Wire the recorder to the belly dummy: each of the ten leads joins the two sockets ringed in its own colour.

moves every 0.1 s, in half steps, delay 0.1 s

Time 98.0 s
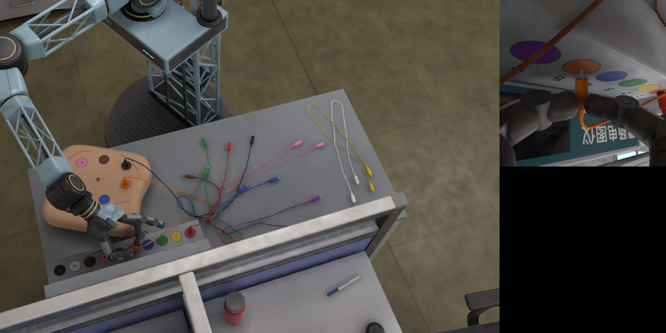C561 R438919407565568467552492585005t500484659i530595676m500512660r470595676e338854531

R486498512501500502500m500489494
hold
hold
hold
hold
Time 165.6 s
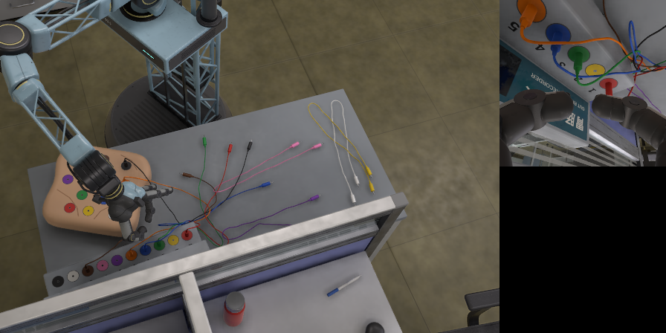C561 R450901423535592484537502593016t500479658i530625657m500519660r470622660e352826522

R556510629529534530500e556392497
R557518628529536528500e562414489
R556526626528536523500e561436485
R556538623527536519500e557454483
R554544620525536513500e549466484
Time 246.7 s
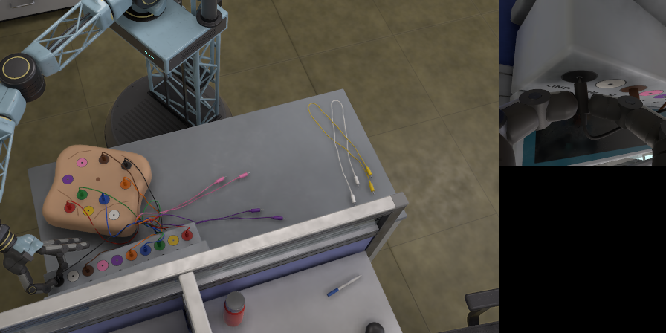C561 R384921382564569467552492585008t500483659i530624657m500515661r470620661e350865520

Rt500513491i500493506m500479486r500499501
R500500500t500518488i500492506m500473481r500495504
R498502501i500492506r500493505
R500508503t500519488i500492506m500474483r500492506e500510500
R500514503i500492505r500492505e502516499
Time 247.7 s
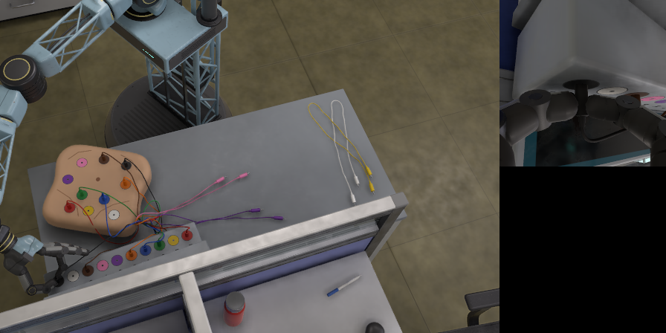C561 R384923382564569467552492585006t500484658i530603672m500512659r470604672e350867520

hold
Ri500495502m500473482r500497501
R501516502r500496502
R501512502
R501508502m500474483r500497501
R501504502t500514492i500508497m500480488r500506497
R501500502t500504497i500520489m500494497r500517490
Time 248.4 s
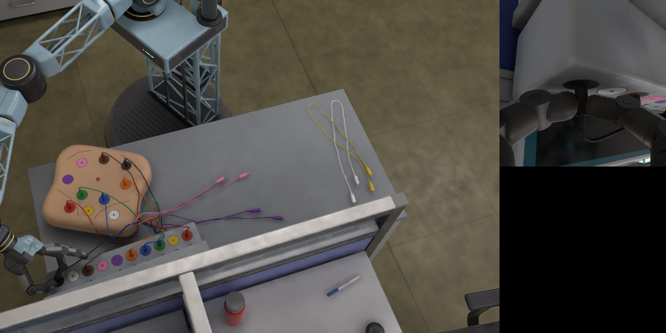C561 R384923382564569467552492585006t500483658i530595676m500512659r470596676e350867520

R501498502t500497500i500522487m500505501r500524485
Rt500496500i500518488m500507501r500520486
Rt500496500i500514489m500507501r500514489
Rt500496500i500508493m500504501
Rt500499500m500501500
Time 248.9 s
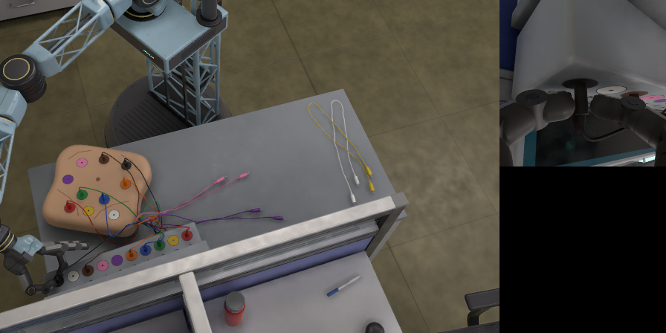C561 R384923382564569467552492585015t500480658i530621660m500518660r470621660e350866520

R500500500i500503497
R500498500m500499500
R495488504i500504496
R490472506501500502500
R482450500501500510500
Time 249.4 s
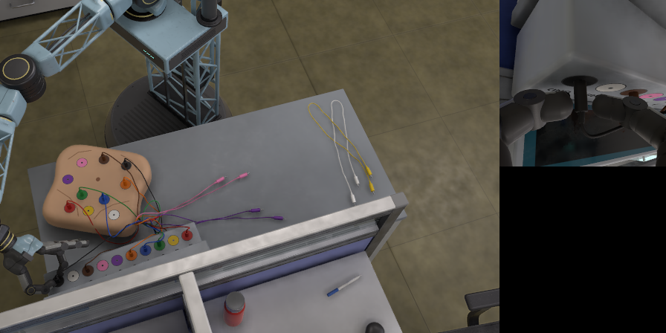C561 R383921383564569468552492585017t500479658i530622660m500519660r470624657e349865520

R477432488499500520500
R475420477497500527500
R475420474496500530500
R482438479497500524500e523446480
R488458486497500518500
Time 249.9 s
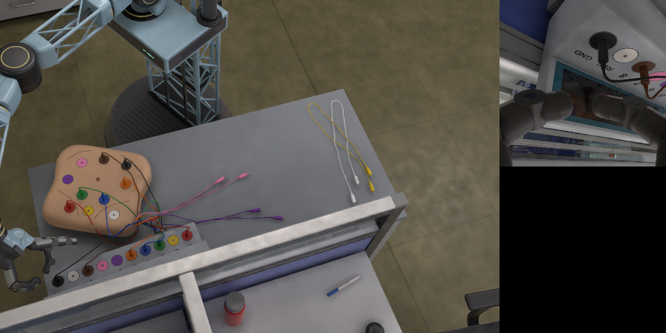C561 R377903378549580466552504585016t500479658i530622660m500519660r470624657e353848517

R492482494
hold
hold
hold
hold
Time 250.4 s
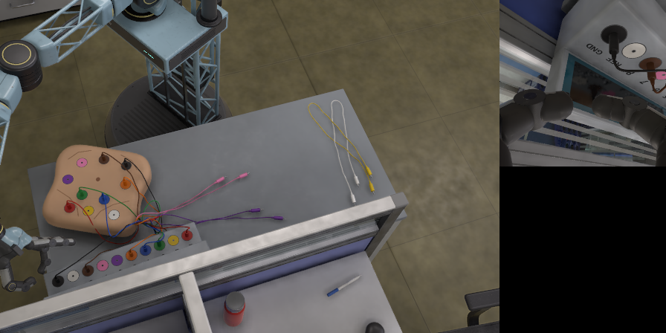C561 R376901377546582465552507585016t500479658i530622660m500519660r470624657e354846516

hold
R514500507501506502500
R532500515504512505500
R556498528508520506500
R574496537511528506500e472446532
R590500544515534505500
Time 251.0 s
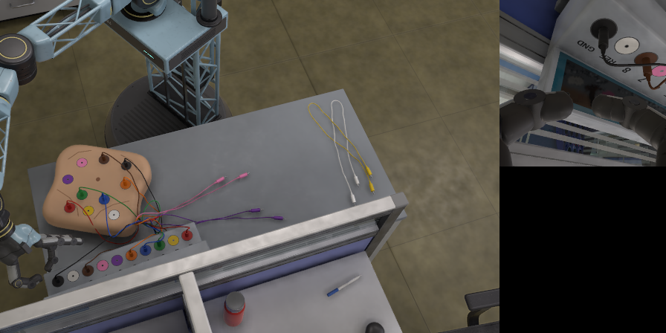C561 R384901381540584464561506579016t500479658i530622660m500518660r470624657e348839522

R597500548520538504500
R608498552523540502500
R616498555527544501500e542420490
R623498560531546497500
R625498559533546493500
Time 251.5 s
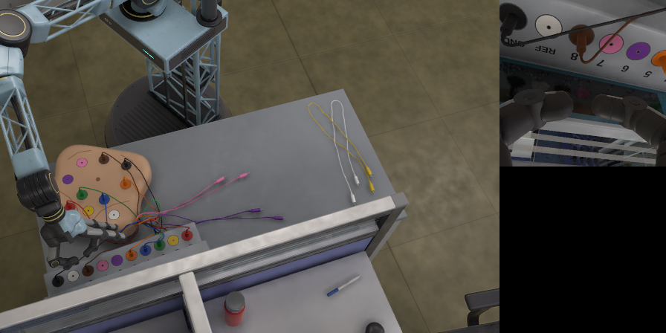C561 R410901394524592469585496553016t500479658i530622660m500518660r470624657e355818522

R625498559533546490500
R623498560535544488500e560466472
R625500559535544488500e556478473
R625500559534544487500e555484471
R625498559531544487500e554478477
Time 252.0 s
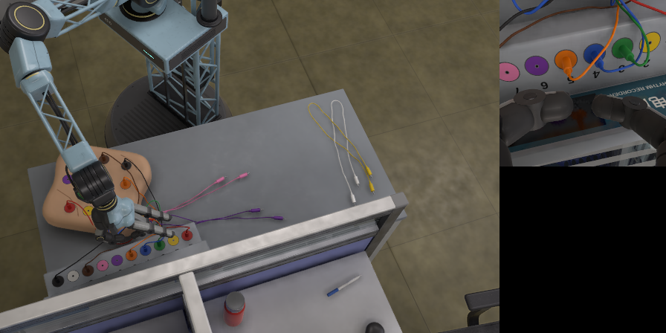C561 R442901410523596487597478511016t500479658i530622660m500518660r470624657e370808516

R625498562529544488500e552476481
R625500562525546492500e555472484
R625500559520546496500
R625504559517548498500
R623508560513550502500
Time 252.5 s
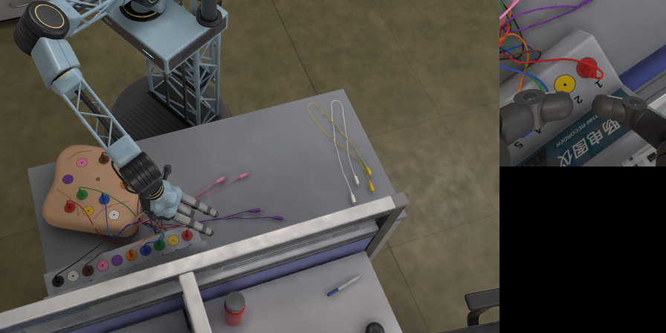C561 R473901426526596497591474467016t500479658i530622660m500518660r470624657e386799513

R620516560509552508500e598446494
R616526558508552512500
R610538553508552512500
R600552548505550512500
R590564544502550511500
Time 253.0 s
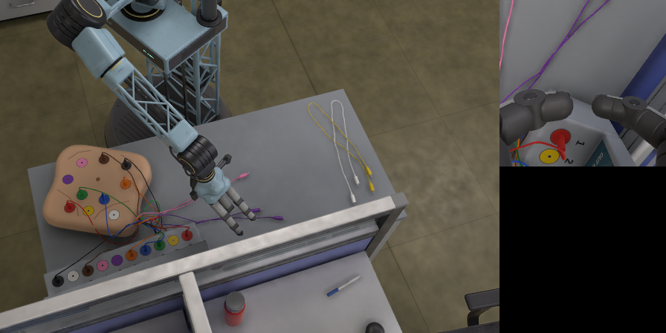C561 R503908440516598495567485428016t500479658i530622660m500518660r470624657e416788511

R576580540502548511500e614508486
R567590532501546510500
R555592527501540507500
R546582523500536506500
R538580523500534503500
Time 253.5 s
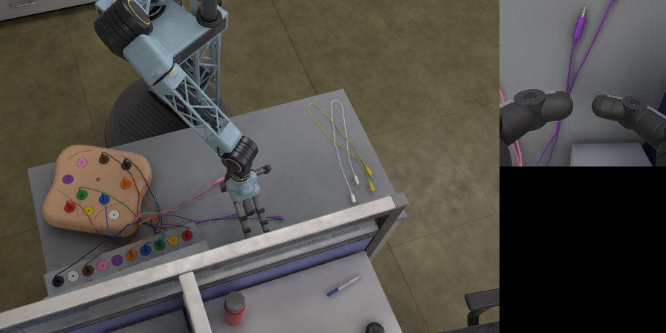C561 R519927448505600492537491408016t500479658i530622660m500518660r470624657e438791508

R533576517500532503500e565534489
R519564510498526501500e546532489
R508546503498518501500
R500522503
hold
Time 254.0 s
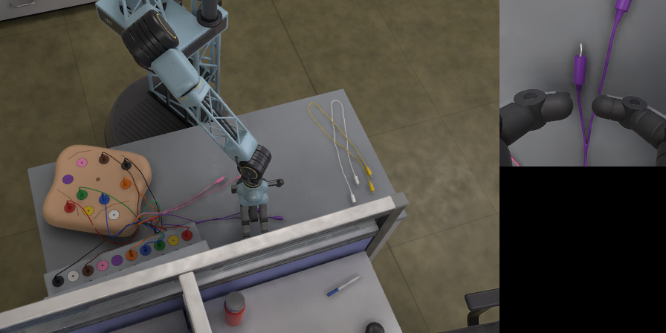C561 R526946452501600492512492401016t500479658i530622660m500518660r470624657e453800506

hold
R497500500
hold
hold
hold
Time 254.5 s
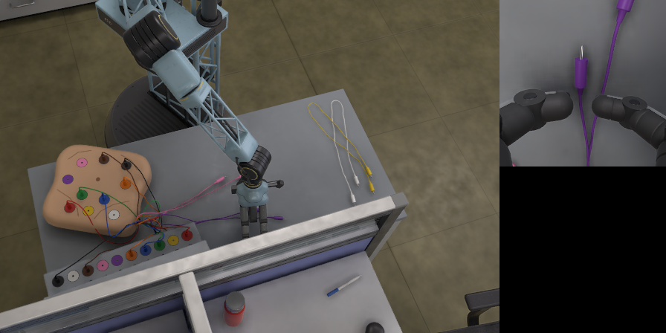C561 R526946452501600491513491401016t500479658i530622660m500518660r470624657e453800506

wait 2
R506504500
R511510501500502500500
R515518503
R514522501
R510520502
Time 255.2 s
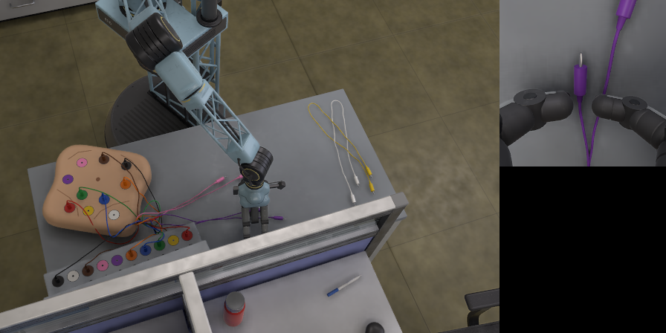C561 R528949452501600491512491401016t500479658i530622660m500518660r470624657e456802505

R503518500
hold
hold
Rt500501501i500503497m500498500
Rt500504501m500495500
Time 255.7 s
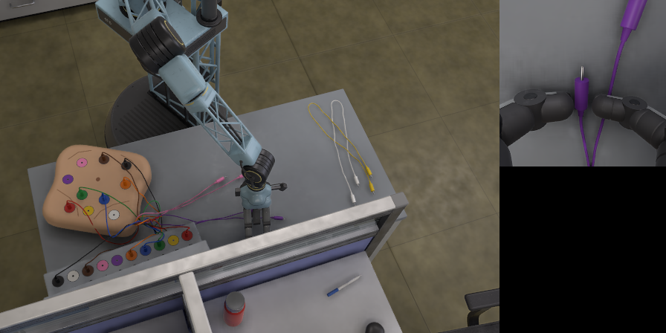C561 R529951452501600492512492401016t500480657i530622660m500518660r470624657e457804505

hold
Rt500504501m500495500
Rt500503501m500495500
Rt500499500m500497498r500500501
Rt500503498i500501499m500491495r500495505
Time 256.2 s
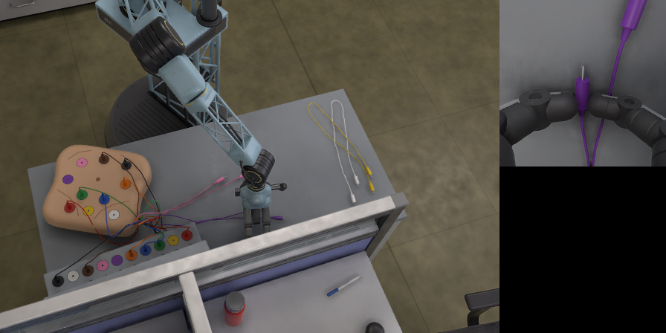C561 R529951452501600491512491401007t500484658i530621660m500514661r470625657e457804505

Rt500507496i500497503m500487492r500493506
Ri500493505m500486493r500491508
Ri500492506r500491507
Ri500492506r500493505
Ri500492505r500494504
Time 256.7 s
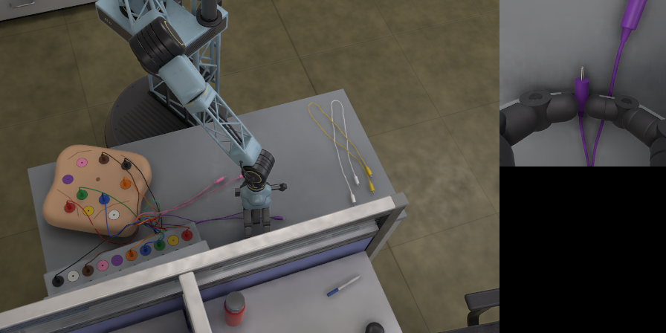C561 R529951452501600491512491401005t500484657i530613666m500512659r470614666e457804505

Rt500507497r500495503
R498500501t500509496i500497502m500486492r500495503
R498488501t500510495i500494503m500483490r500494503
R498470501t500509495m500484490r500494503
R493442498500496500500t500508496i500497502m500486492
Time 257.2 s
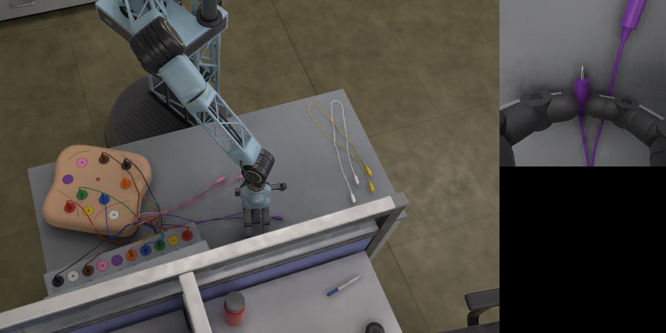C561 R529950452501600491512491401004t500484657i530604672m500511659r470605672e456802505

R483424499500490500500i500497501r500496502e461458513
R466418495500476500500
R451420495502458499500i500499500r500497501
R434414491502444499500i500499500
R420406490501436502500
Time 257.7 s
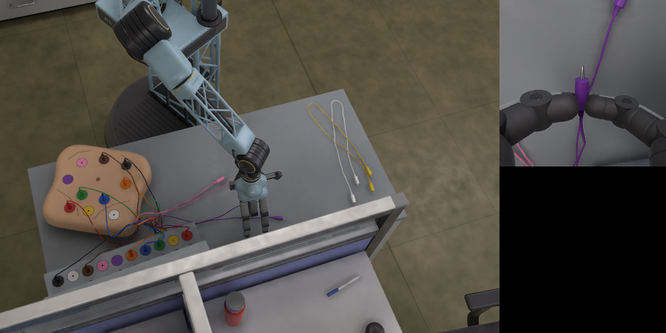C561 R521931451503600491533491406004t500484657i530600674m500512660r470599674e440790509

R412404486501432502500
R408410485501430502500e378478521
R401424480503430500500
R395436477503430500500
R390450471500430500500
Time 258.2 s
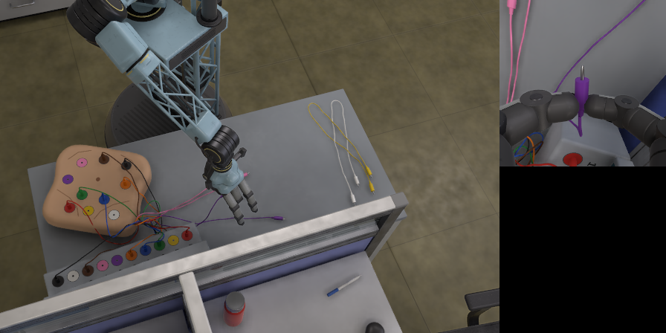C561 R498909447507600494581491441004t500484657i530599674m500512660r470599674e411784514

R385462467496430501500
R378474463490430501500e393518523
R374486458482430500500e389520530
R377494458475434498500e384520540
R385496462469440495500e383522548
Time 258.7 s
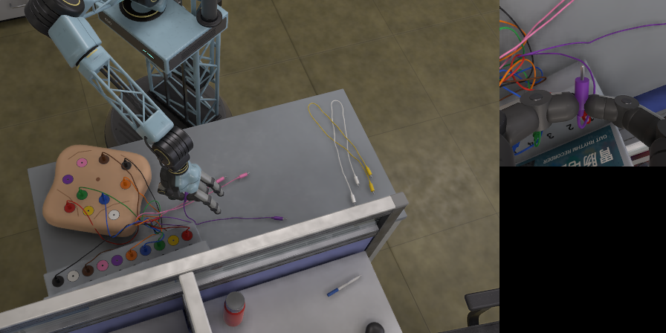C561 R468901437511599490599489501004t500484657i530599674m500512660r470599674e383788521

R396498463467444489500e377536551
R405498458466446485500e372558550
R412498457466450482500e369584547
R429500458470456481500e387596537
R446498459475462480500e413594528
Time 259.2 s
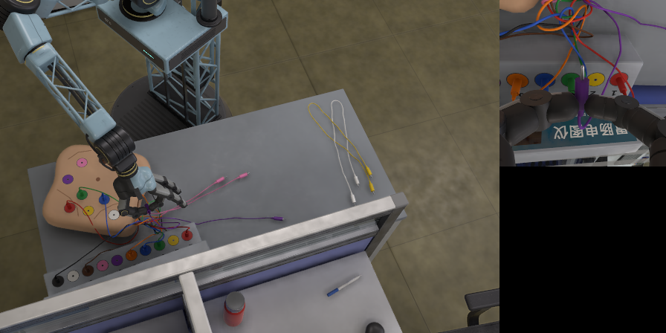C561 R444900426531591473585486550004t500484657i530599674m500512660r470599674e351805532

R456498458480466480500
R462498456482468482500
R468500454483468480500
R477500449485468479500
R480500446486470478500
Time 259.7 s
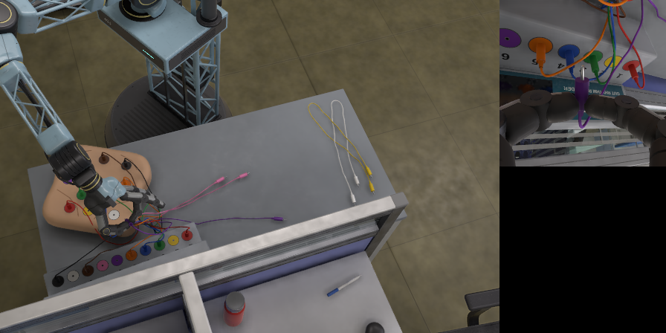C561 R435900416552580471566483573004t500484657i530599674m500512660r470599674e339827534

R483500443487470479500
R487500440489468478500
R493500437490468479500
R494514441491470481500
R496536456494478484500
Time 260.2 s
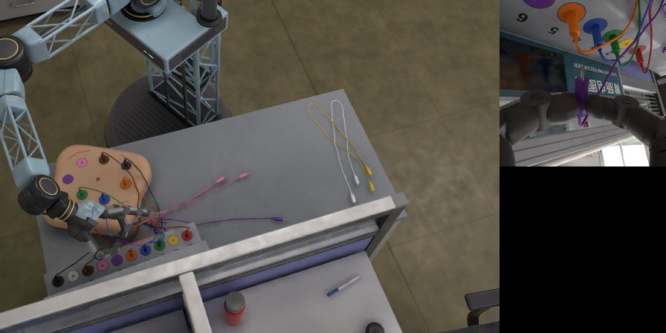C561 R431899400575564484536481591004t500484657i530599674m500512660r470599674e348858521

R498560473496486490500
R501570489e522554486
R500566500
R498554504
R497536503
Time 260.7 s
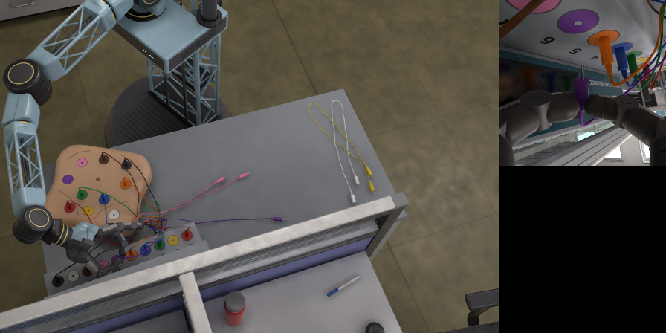C561 R431914396580559489527481595004t500484657i530599674m500512660r470599674e354870517

R497516503
hold
hold
hold
hold
hold
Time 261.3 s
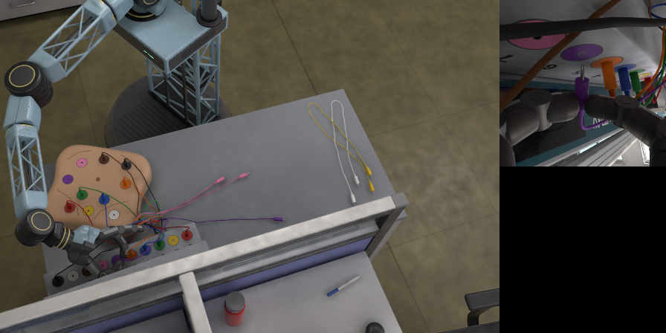C561 R431918396580559489527481594004t500484657i530599674m500512660r470599674e354871517

hold
R501498502
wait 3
R497508500
R497514500
R496518501
R495512504
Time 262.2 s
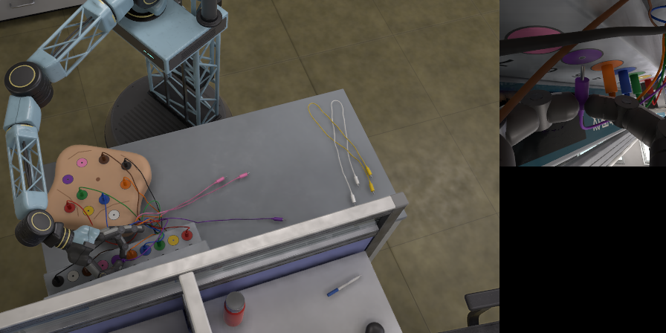C561 R430919396580559489527481594004t500484657i530599674m500512660r470599674e354872517

R495506504
R497502503
hold
hold
hold
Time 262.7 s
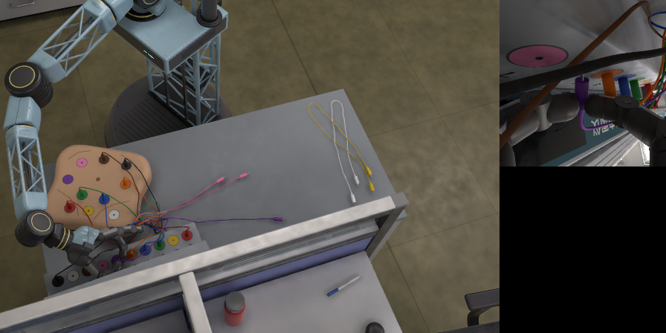C561 R430920397580559489527481594004t500484657i530599674m500512660r470599674e353872518

R497500503498500501500
R492498507496500501500i500498501r500499501
R488496508494500502500t500507496i500497502m500487492r500498501
R484496509494500505500m500488493r500497502
R482496510495498510500t500507496i500497501
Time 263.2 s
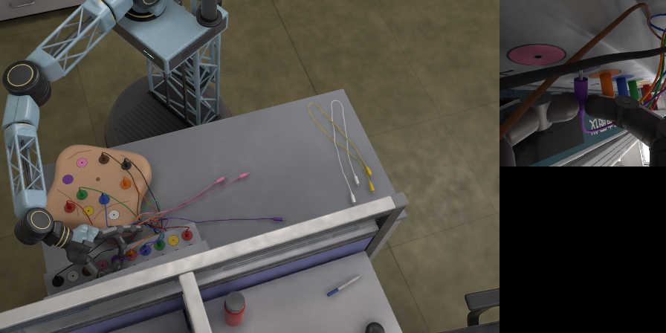C561 R428920398579560488527484595004t500484657i530597675m500511660r470598675e351872520

R481496511496498511500t500507496i500498501m500489494r500498501
R482498510498498513500
R485500507498500513500r500499500
R491500505r500499500
Rt500508496
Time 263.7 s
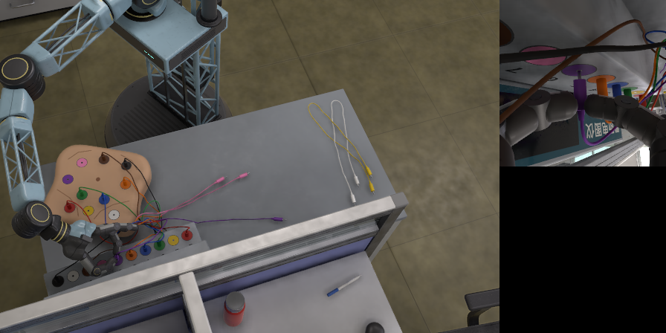C561 R425919399573567486527490596005t500483658i530595676m500511660r470595676e348867521

hold
hold
R500502503501500504500t500510495i500501499m500486493r500502499
R498502504500498506500t500515491i500504498m500478486r500504498
R500504503500498506500t500516490m500477485r500504498
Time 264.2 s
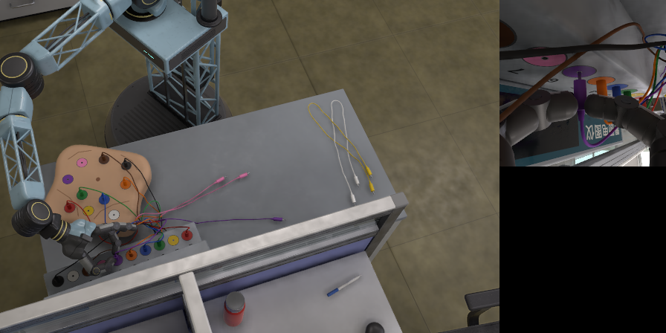C561 R424919400572568486527491596005t500483658i530595676m500511660r470595676e347865521

R498508501r500504499
Rt500512493i500508496m500483489r500509496
Rt500504497i500516490m500495496r500518489
Rt500498499i500516490m500505500r500522484
Ri500516489m500506500r500516489
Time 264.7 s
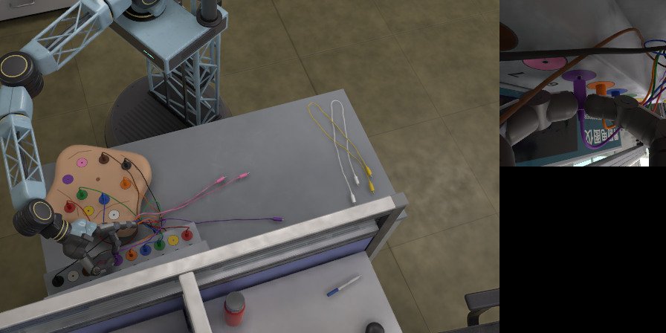C561 R424920400571569487527491596005t500483658i530608669m500511660r470610668e348865521

Rt500497500i500512491m500507501r500510492
Rt500498500i500510492m500504500r500505496
Rt500499500m500501500
R502500499r500505496
R507502496m500499500
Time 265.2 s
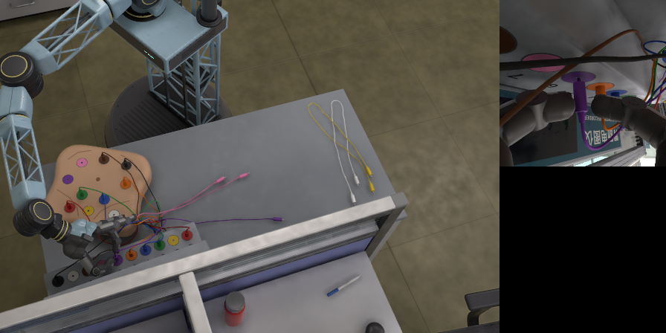C561 R424921400571569487527491596014t500481658i530624657m500518660r470622660e348865521

R512504495r500502498
hold
R502500499
hold
Rt500503500m500497500
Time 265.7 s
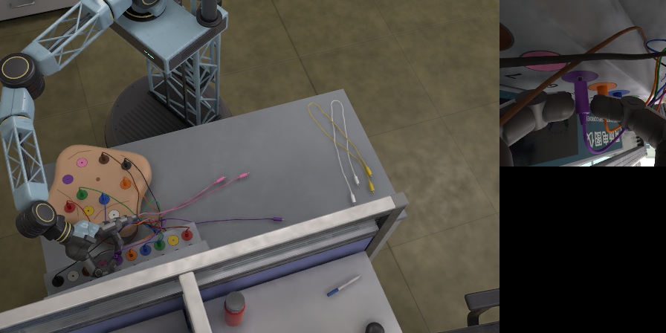C561 R425921399571569487527491596014t500480658i530625657m500517660r470624657e349865520

Rt500505500m500495500
hold
Rt500502499i500499501m500496498
Rt500508495i500494505m500485491r500495504
Rt500514490i500493506m500475483r500493506
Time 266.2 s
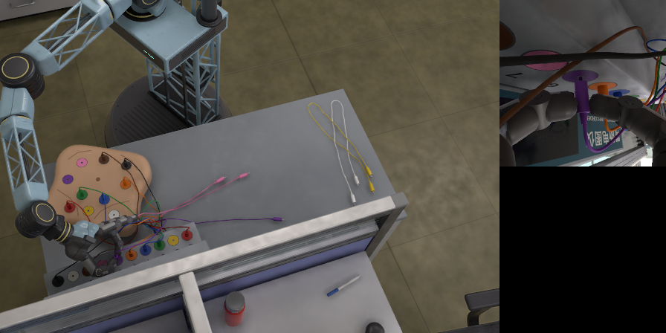C561 R425921399571569487527491596008t500483658i530623658m500514660r470624658e349865520

R500502500t500516489i500493506m500473481r500493506
R498506501t500518489i500492506m500473482r500492506e500512503
R497510503i500492506r500492506
R497516503i500492506r500492506
R500520503i500492505r500492505
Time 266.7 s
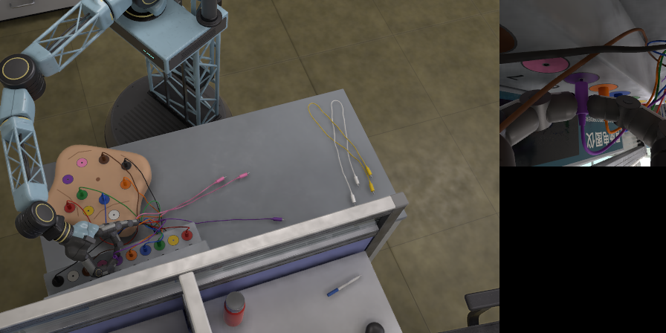C561 R425922399571569486526492596006t500484657i530612667m500513659r470612667e349867520

R500524503i500492505r500492505
R498522501i500493504r500493504
Ri500493504r500492504
hold
Ri500495503r500494503
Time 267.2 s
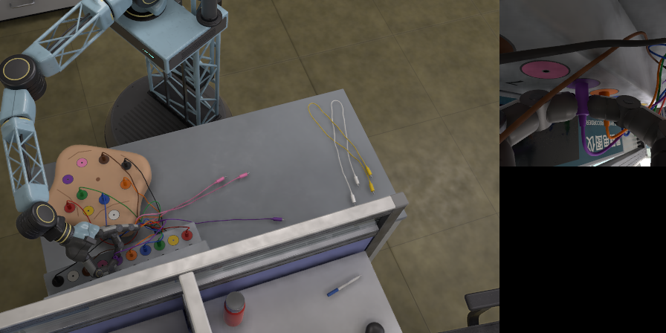C561 R425923399571569486526492596006t500484657i530602673m500513659r470600674e349867520

Ri500496502r500495502
hold
R497514503
R497508503
R498504501t500513492i500506497m500480488r500507497
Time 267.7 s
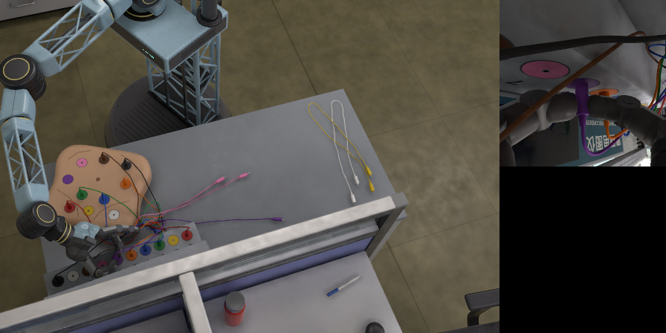C561 R425923399571569486527492596006t500484657i530598675m500513659r470595676e349867520

R498500501t500503498i500516490m500494497r500517491
Rt500496500i500521486m500504501r500522487
R498500501t500495500i500519486m500506501r500519487
R498500501i500513490m500506501r500515489
Rt500497501
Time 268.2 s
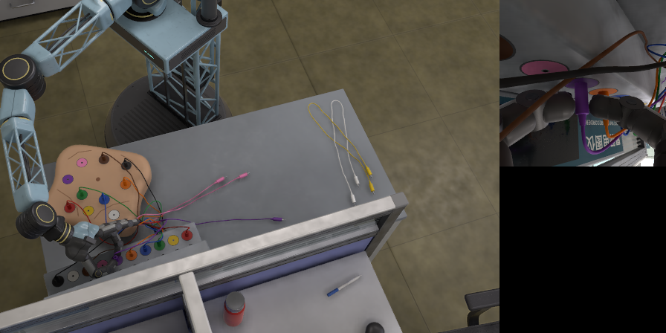C561 R425923399571569487527491596015t500480657i530622659m500518660r470620661e349867520

Rt500499500m500501500
Rr500502498
R498498501m500499500
R494488502
R489472502498500501500t500501501
R483450493497500508500
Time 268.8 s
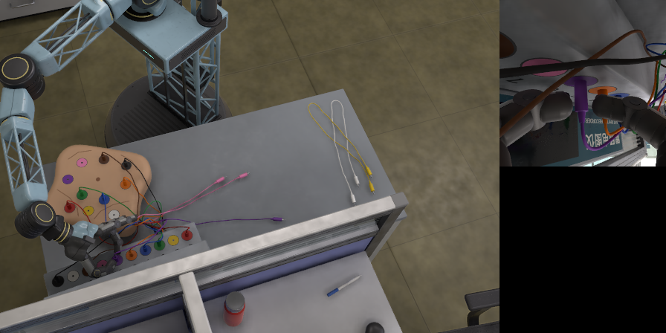C561 R424921399571569487527491596017t500479657i530625657m500519660r470625657e349867521

R483432483492500518500
R484420472490500525500e514418485
R484422469489500528500e519418486
R486438475491500523500e518438487
R493456482493500517500
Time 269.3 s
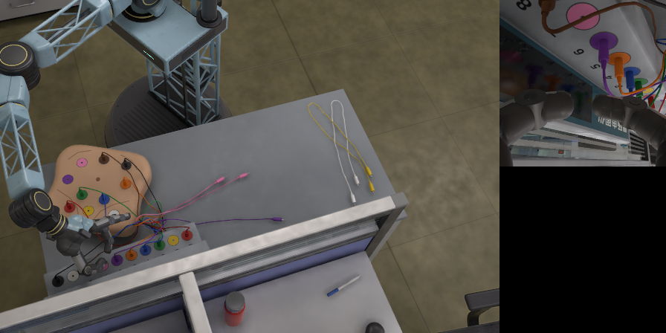C561 R420904393558579481527503596016t500480658i530625657m500519660r470625657e350851519

R496482493
hold
hold
hold
R510500512501508504500
R524500524504516507500
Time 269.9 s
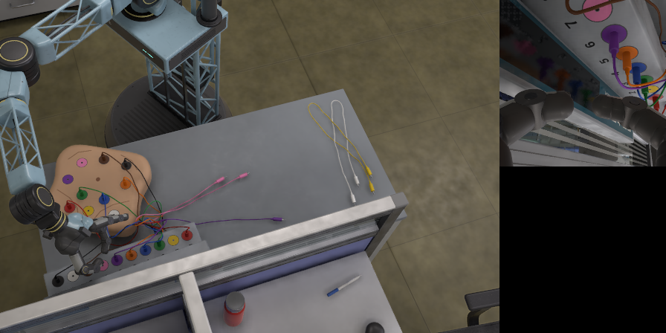C561 R419900392554582479527507596016t500480658i530625657m500519660r470625657e352845518

R543498547508528512500
R559498562513538515500
R568498573517542520500e513392518
R570498575520544520500e534392505
R570502575523546517500
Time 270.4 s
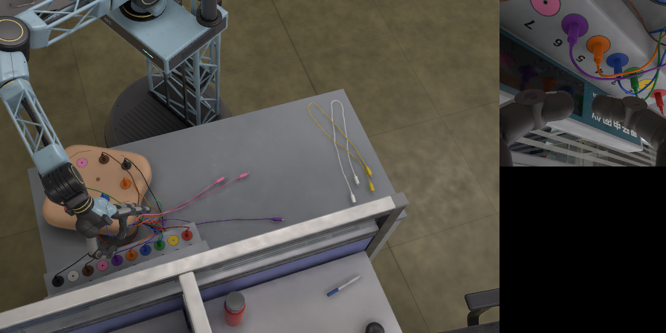C561 R430900404538589474550504586016t500480658i530625657m500519660r470625657e350827523

R572500578527548516500
R579498582529550515500
R586498587532556512500e586422481
R591500596533560511500e585438479
R595504601534564505500e581450480
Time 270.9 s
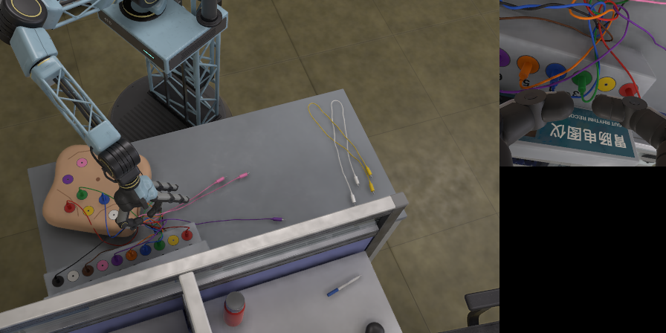C561 R450901427513598485586496552016t500480658i530625657m500519660r470625657e371799521

R598510601530566501500e573456484
R592522598523566499500e563462490
R585532593514566498500e559462494
R582540585509564498500e558462497
R574552579506562498500e563466496
